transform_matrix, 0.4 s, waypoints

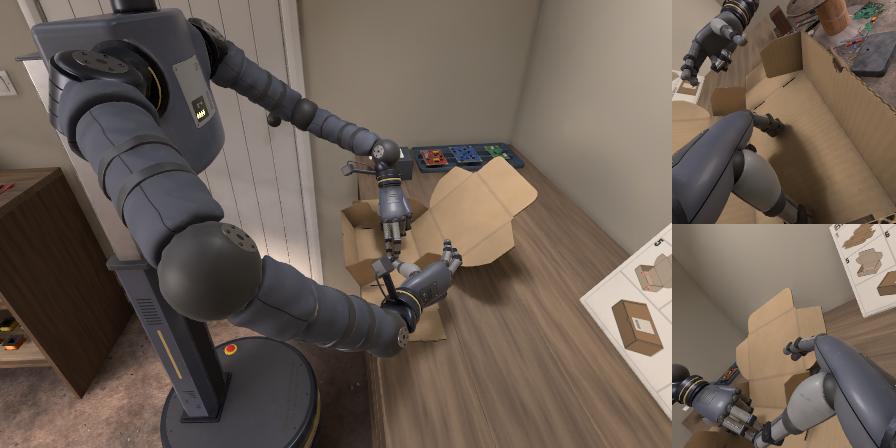R 536 -153 976, -5 98 -20, 99 8 15, 96, tips 15 -12 123, 24 106 124, 7 106 125, -10 40 66, -21 39 60. L 498 35 874, 2 -4 -100, -9 100 -4, 96, tips 15 15 122, 24 -106 124, 6 -106 125, -10 -40 66, -21 -39 60. Base. Camera 398 -736 1439, -3 83 -55, 100 0 -5
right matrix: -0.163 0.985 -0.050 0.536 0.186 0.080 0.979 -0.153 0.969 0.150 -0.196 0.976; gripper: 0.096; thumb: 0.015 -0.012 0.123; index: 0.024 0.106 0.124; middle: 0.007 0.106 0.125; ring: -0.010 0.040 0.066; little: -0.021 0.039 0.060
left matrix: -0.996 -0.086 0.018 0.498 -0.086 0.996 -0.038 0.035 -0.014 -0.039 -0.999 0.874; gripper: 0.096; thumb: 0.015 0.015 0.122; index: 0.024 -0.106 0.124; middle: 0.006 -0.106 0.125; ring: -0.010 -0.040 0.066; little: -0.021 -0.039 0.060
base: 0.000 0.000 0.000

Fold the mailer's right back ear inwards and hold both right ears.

right matrix: -0.078 0.997 -0.010 0.544 0.072 0.016 0.997 -0.115 0.994 0.077 -0.073 0.964; thumb: 0.015 -0.011 0.123; ring: -0.010 0.040 0.067
left matrix: -0.996 -0.092 0.005 0.497 -0.092 0.996 -0.014 0.037 -0.003 -0.014 -1.000 0.855; gripper: 0.090; thumb: 0.014 0.007 0.123; index: 0.024 -0.105 0.124; middle: 0.004 -0.108 0.127; ring: -0.010 -0.041 0.066
base: 0.000 0.000 0.001
